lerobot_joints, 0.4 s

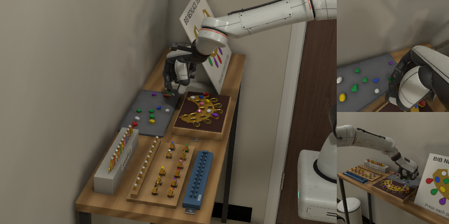R joints -5 -1 112 -53 56 69, 618 -41 903, 14 9 -99, 57 -82 1, 0, tips 24 50 155, 26 81 157, 9 62 95, -14 59 85, -31 58 77. Torso joints 319. Base. Camera 338 1573 1685, 16 -87 -46, -98 -19 4
{"j1.pos": -4.5, "j2.pos": -1.2, "j3.pos": 111.8, "j4.pos": -53.1, "j5.pos": 56.0, "j6.pos": 69.1, "grip.pos": 0, "thumb_x.pos": 24.5, "thumb_y.pos": 50.2, "thumb_z.pos": 154.6, "index_x.pos": 25.7, "index_y.pos": 80.5, "index_z.pos": 156.6, "middle_x.pos": 9.3, "middle_y.pos": 62.5, "middle_z.pos": 95.5, "ring_x.pos": -14.1, "ring_y.pos": 58.6, "ring_z.pos": 85.2, "little_x.pos": -30.9, "little_y.pos": 57.7, "little_z.pos": 77.3, "t1.pos": 318.8, "forward.pos": 0.0, "left.pos": 0.0, "turn_left.pos": 0.0}

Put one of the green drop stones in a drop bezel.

{"j1.pos": 6.5, "j2.pos": -17.6, "j3.pos": 126.9, "j4.pos": -29.3, "j5.pos": 41.3, "j6.pos": 34.8, "grip.pos": 0, "thumb_x.pos": 24.5, "thumb_y.pos": 53.2, "thumb_z.pos": 152.6, "index_x.pos": 25.8, "index_y.pos": 77.5, "index_z.pos": 155.6, "middle_x.pos": 9.4, "middle_y.pos": 62.4, "middle_z.pos": 94.8, "ring_x.pos": -14.1, "ring_y.pos": 59.5, "ring_z.pos": 84.3, "little_x.pos": -29.9, "little_y.pos": 57.7, "little_z.pos": 76.3, "t1.pos": 318.7, "forward.pos": 0.0, "left.pos": 0.0, "turn_left.pos": 0.0}
